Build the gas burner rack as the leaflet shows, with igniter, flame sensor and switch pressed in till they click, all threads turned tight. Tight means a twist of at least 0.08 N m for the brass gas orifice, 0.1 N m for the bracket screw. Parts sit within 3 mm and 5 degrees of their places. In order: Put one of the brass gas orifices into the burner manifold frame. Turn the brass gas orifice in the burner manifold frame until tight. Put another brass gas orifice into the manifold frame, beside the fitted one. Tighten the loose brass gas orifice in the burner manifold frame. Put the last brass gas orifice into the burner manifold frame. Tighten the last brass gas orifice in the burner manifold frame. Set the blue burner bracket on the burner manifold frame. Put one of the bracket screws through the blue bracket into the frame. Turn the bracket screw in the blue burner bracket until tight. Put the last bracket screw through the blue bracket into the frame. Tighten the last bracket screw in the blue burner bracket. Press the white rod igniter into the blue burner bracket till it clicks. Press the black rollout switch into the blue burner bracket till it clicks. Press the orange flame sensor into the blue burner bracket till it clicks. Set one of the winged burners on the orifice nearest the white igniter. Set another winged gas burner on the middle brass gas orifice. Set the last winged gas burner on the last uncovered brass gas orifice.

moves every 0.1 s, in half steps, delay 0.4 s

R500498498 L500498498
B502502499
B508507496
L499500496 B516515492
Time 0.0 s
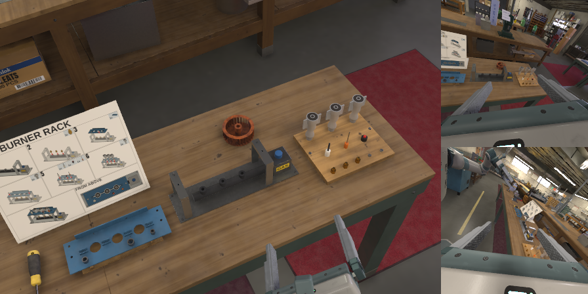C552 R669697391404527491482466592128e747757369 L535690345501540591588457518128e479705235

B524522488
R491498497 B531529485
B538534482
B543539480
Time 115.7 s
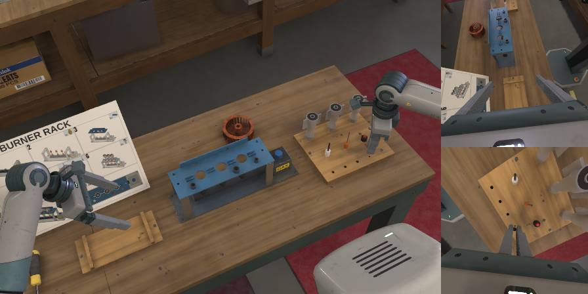C552 R606776460500600500517500599010e672706406 L427745395551583523541500409120e394715299

R370438460500380500500
R370442462498380500500e397474553
R367446467498380500500
R366454475500382500500 L502498498
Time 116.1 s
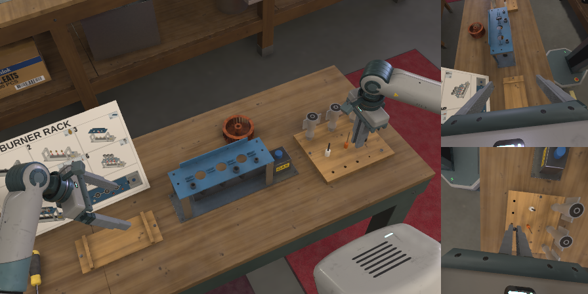C552 R591763456500600501454500589010e664703413 L427745395551583523541500409120e394715299

R363462482500382500500
R361470490500382500500
R358478497500380500500
R357484505500382502500
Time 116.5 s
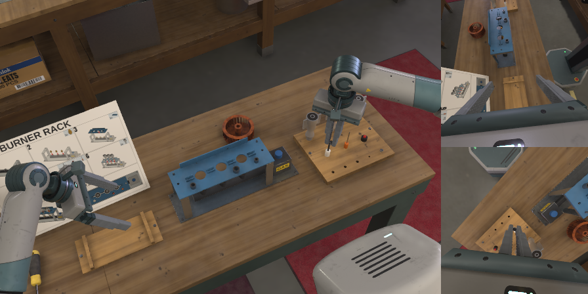C552 R569754450500600500408500540010e648699421 L427745395551583523541500409120e394716299

R360490509500384502500
R382504509500394502500
R410516506502406502500
R446528505502428502500
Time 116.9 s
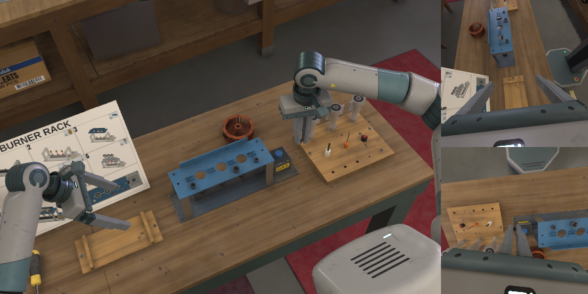C552 R546749448501600500403501474010e627697428 L427745395551583523541500409120e394716299

R474530502502448502500
R492524499500470502500
hold
R500504498500494500500
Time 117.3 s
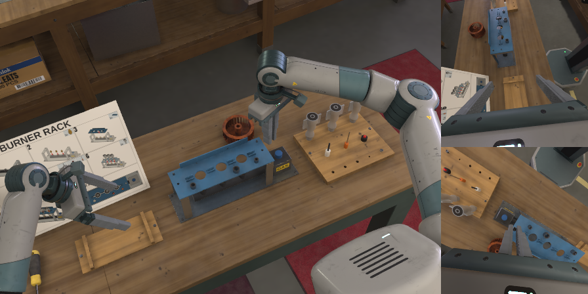C552 R525749450501600499436500423010e607696430 L427745395551583523541500409120e394716299

R502498500
hold
hold
hold
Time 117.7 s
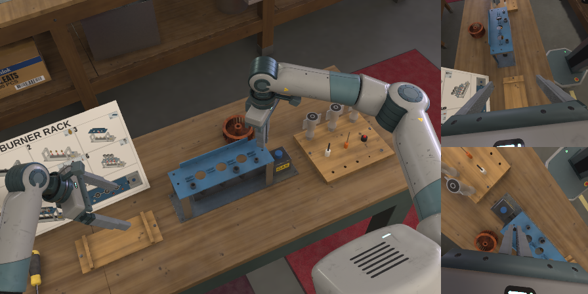C552 R522753450500600500456500410010e604698430 L427745395551583523541500409120e394716299

hold
hold
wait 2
R506498499
hold
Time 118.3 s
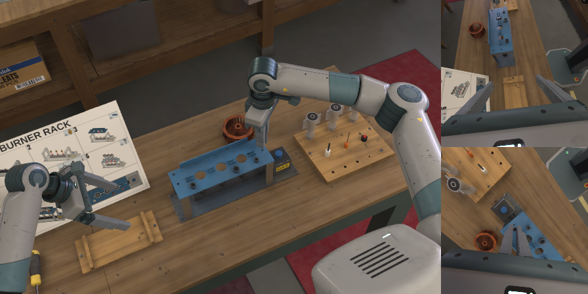C552 R521753450500600500457500410010e603698430 L427745395551583523541500409120e394716299

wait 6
R502514500500494502500
R502528502500488502500
R502534502500488500500
R504528501500492500500
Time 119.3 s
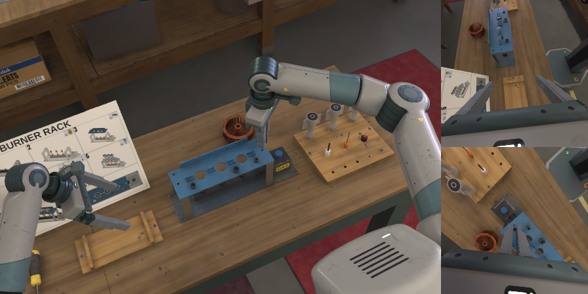C552 R522753450500600500457500410010e604698430 L427745395551583523541500409120e394716299

R502524500
R502520498
hold
hold
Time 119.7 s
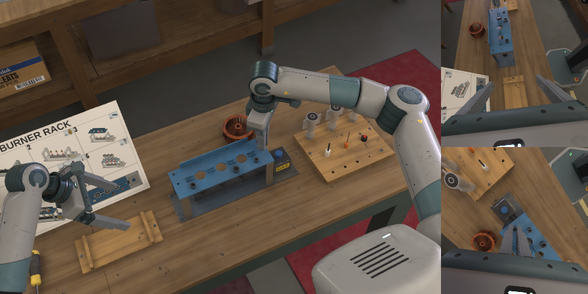C552 R522757451500600500462500408010e604700430 L427745395551583523541500409120e394716299

hold
hold
hold
R502500500500546500500
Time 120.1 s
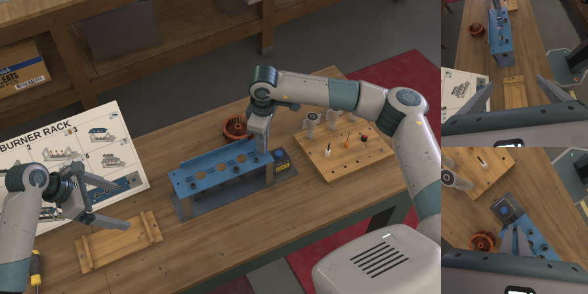C552 R522760451500600500462500407010e604702430 L427745395551583523541500409120e394716299

R502502500500594500500
R502502500500632500500
R502502500500646500500
R502502500500650502500
R502502500500650502500
R502502500500652502500e500500500
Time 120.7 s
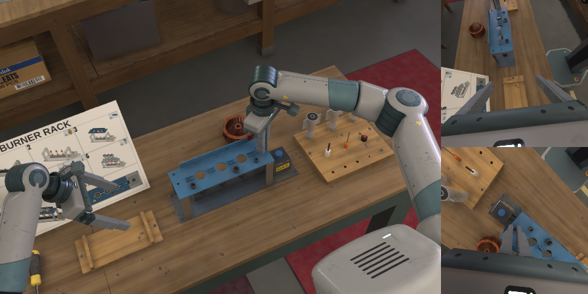C552 R522760451500600500437500422010e604702430 L427745395551583523541500409120e394716299

R502502500500652500500
R502502500500652500500
R502502500500652500500
R502502500500650500500
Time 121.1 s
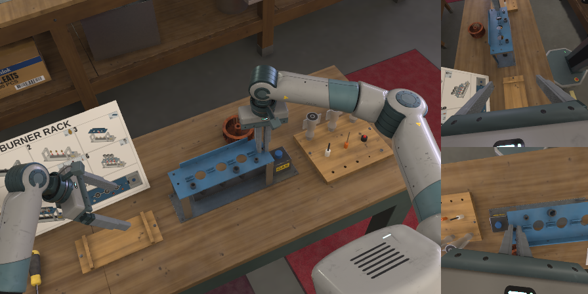C552 R522760451500600500400500495010e604703430 L427745395551583523541500409120e394716299

R502502500500650500500
R502502500500652502500
R502502500502652502500
R502502500502652500500
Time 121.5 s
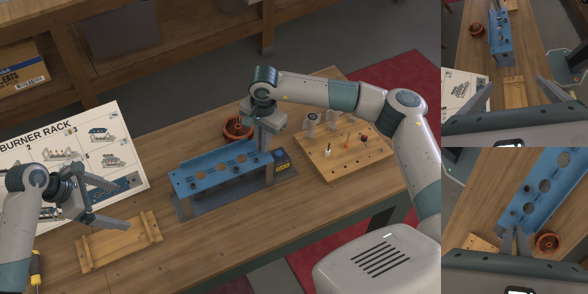C552 R522760451500600500430500572010e604703430 L427745395551583523541500409120e394715299

R502502500500652500500
R502502500500652500500
R502502500500652502500
R502502500500650502500
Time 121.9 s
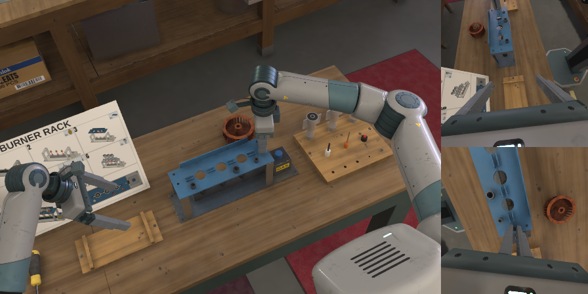C552 R522760451500600500508500600010e604704429 L427745395551583523541500409120e394715299

R502502500500650502500
R502502500500652500500
R502502500500652500500
R502502500500652500500
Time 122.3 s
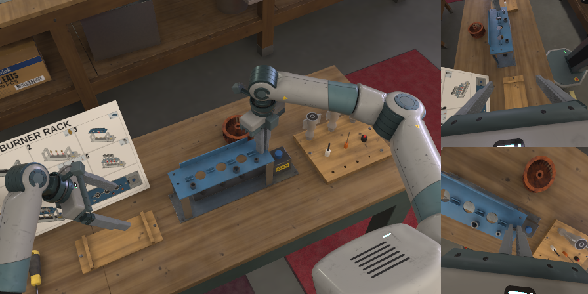C552 R522760451500600500580500559010e603706429 L427745395551583523541500409120e394715299

R502502500500652500500
R502502500500652500500
R502502500500652500500
R502502500500650500500
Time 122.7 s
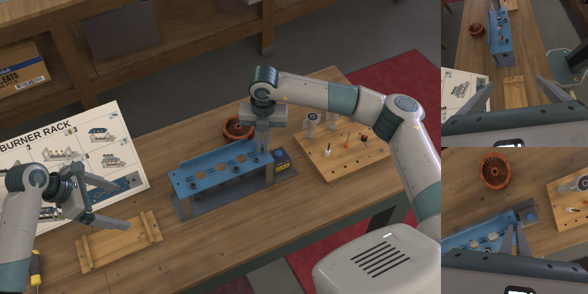C552 R522760451500600500598500479010e603707429 L427745395551583523541500409120e394715299

R502502500500616500500
R502502500500570500500
hold
hold
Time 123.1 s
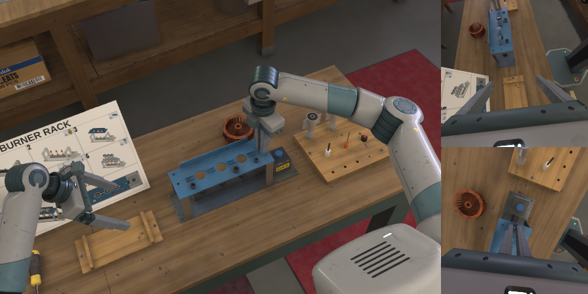C552 R522761451500600500548500412010e603709429 L427745395551583523541500409120e394715299

R502502500500504500500
hold
hold
hold
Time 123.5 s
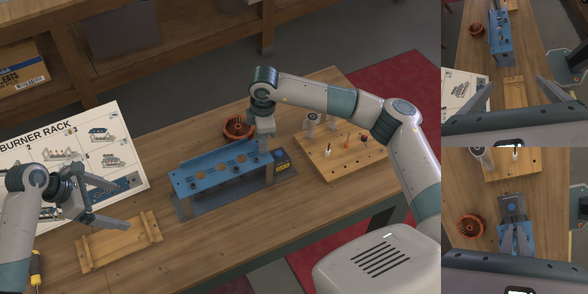C552 R522761451500600500510500400010e602710429 L427745395551583523541500409120e394715299

R502498500
hold
hold
hold
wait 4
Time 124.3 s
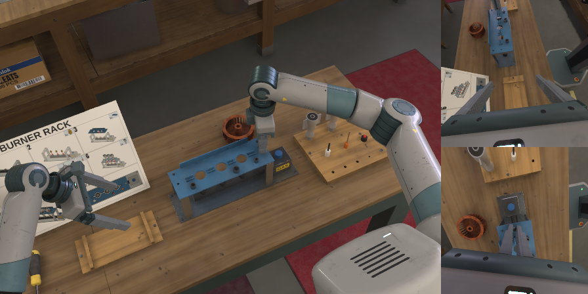C552 R522761451500600500509500400010e602710429 L427745395551583523541500409120e394715299

R502498500500500500510
R502498500500500500505
R502498498500496500500
R502500498500462502500e509468503
R504500497500416502500e511450504
R504500499500378500500
R504500497500358500500
R504500499500352500500
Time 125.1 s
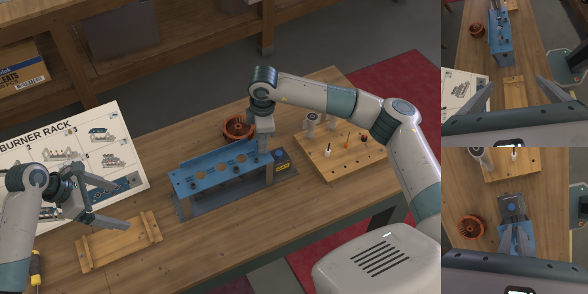C552 R522761451501600500509500400015e602710429 L427745395551583523541500409120e394715299

R502498500500350500500
R504498499500350500500
R502496498500350500500
R502498498500350500500
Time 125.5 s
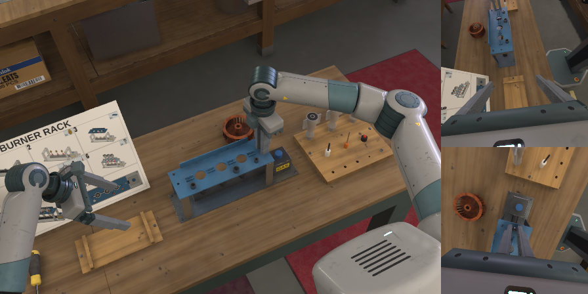C552 R522761450500600500561500421015e604704429 L427745395551583523541500409120e394715298

R502498500500348500500
R504498499500348500500
R504498499500350500500
R504498497500350500500
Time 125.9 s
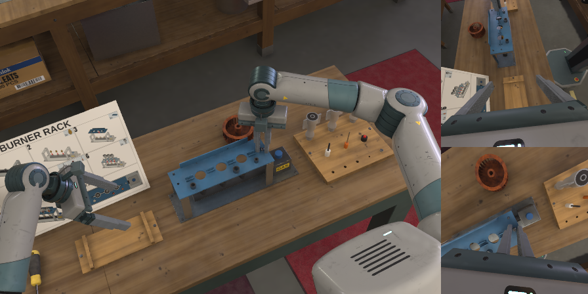C552 R522761451501600500600499493015e604703429 L427745395551583523541500409120e394715298

R502498498500350500500
R502498498498350500500
R502498500498350500500
R502498500500350500500
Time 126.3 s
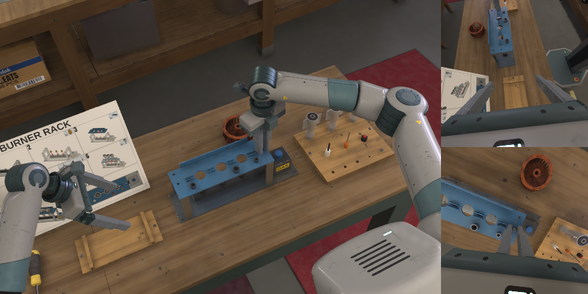C552 R522761451500600500571499571015e604702430 L427745395551583523541500409120e394715298

R502498500500350500500
R504498499500348500500
R504498497500348500500
R502498498500350500500
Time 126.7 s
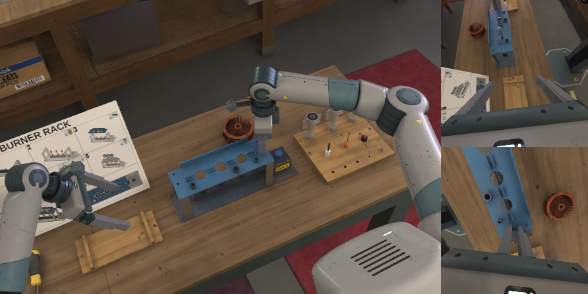C552 R522761450500600500494500600015e604701430 L427745395551583523541500409120e394715298

R502498498500350500500
R502498500500350500500
R504498499500350500500
R504498499500350500500
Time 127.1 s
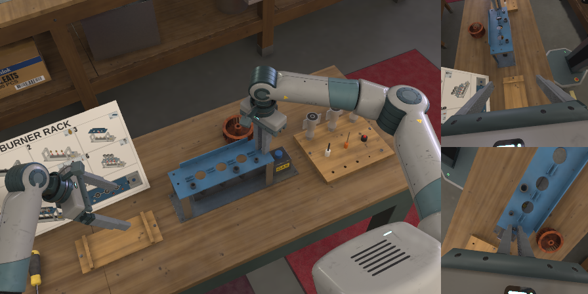C552 R522761451500600500421500561015e604701430 L427745395551583523541500409120e394715298

R504498499500350500500
R502498500500350500500
R502498500500374500500
R502498498500420500500
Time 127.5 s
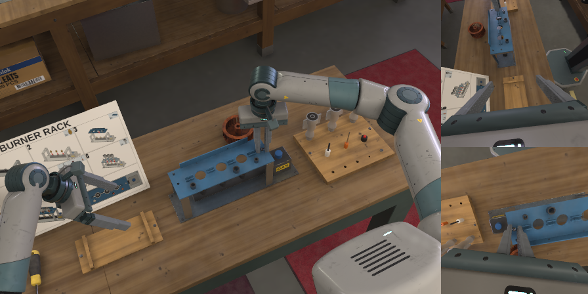C552 R522761451500600500402500480015e605700430 L427745395551583523541500409120e394715298

R502498498502462500485
hold
hold
R502498500500500500500
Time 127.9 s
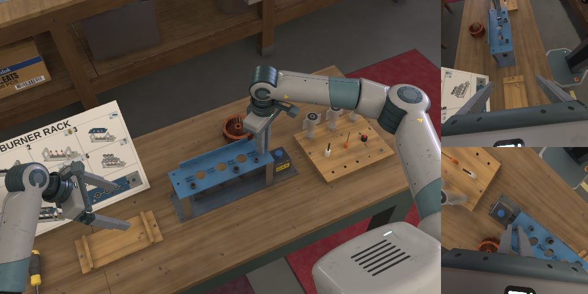C552 R522761451500600500448500415015e605700430 L427745395551583523541500409120e394715298

R502498500500526500500
R502498500500570500500
R502498500500614500500
R504498499500638502500
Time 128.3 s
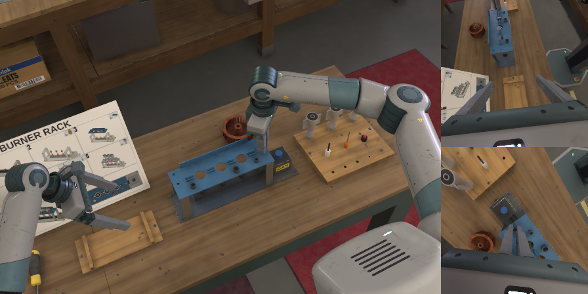C552 R522761451500600500463500407010e604700430 L427745395551583523541500409120e394715298

R502498500500646502500e498500500
R502498498500650502500
R502498498500650500500
R502498498500650500500
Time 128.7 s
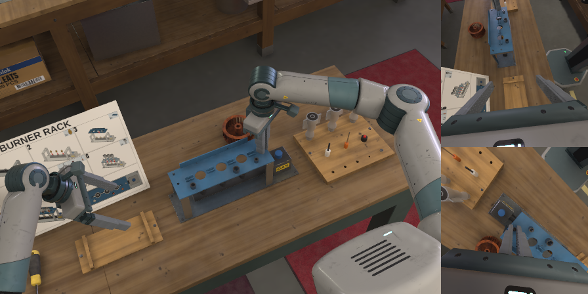C552 R522761451500600500437500423010e604700430 L427745395551583523541500409120e394715298

R502498498500650502500
R502498498500650502500
R502498498500650502500
R502498500500650502500
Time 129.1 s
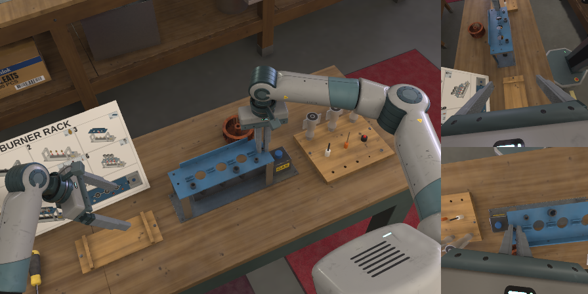C552 R522761451500600500400500495010e604700430 L427745395551583523541500409120e394715298

R502498500500652500500
R502498500500652500500
R502498500500652500500
R502498500500650502500
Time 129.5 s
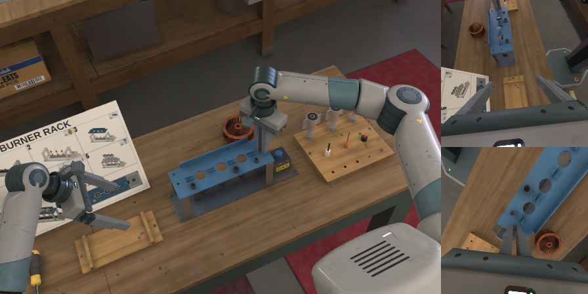C552 R522761451500600500430500572010e604700430 L427745395551583523541500409120e394715299

R502498500502650502500
R502498500502650502500e496498501
R502498500500650500500
R502498500500650500500
